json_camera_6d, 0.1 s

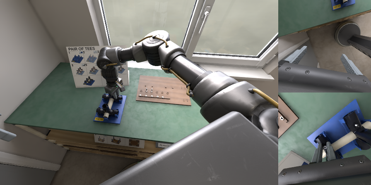R -149 21 730, 0 63 77, -52 66 -54, 15. L -420 100 334, 0 63 78, 82 44 -36, 110. Base. Camera 655, 0 -63 -77
{"right": {"position": [-0.149, 0.021, 0.730], "rotation": [0.856, 0.401, -0.326, -0.517, 0.663, -0.542], "gripper": 0.015}, "left": {"position": [-0.420, 0.100, 0.334], "rotation": [0.571, -0.637, 0.517, 0.821, 0.443, -0.361], "gripper": 0.110}, "base": [0.000, 0.000, 0.000]}

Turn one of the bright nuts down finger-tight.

{"right": {"position": [-0.149, 0.021, 0.730], "rotation": [0.928, 0.289, -0.235, -0.373, 0.718, -0.588], "gripper": 0.015}, "left": {"position": [-0.420, 0.100, 0.334], "rotation": [0.571, -0.637, 0.517, 0.821, 0.443, -0.361], "gripper": 0.110}, "base": [0.000, 0.000, 0.000]}
